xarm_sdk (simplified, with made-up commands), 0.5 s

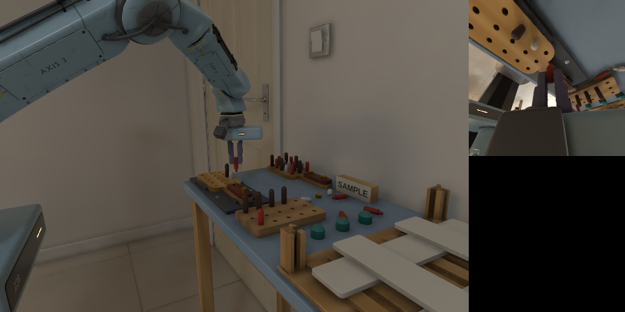R 641 155 89, 0 -1 -100, 88 -48 0, 10. Base. Camera 341 -554 278, 38 90 -23, 92 -40 -4
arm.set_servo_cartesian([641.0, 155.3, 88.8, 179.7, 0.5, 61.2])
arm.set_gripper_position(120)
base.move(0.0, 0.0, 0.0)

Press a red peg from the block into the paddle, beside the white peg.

arm.set_servo_cartesian([640.9, 164.9, 67.0, 179.7, 0.3, 61.2])
arm.set_gripper_position(5)
base.move(0.0, -0.1, 0.0)
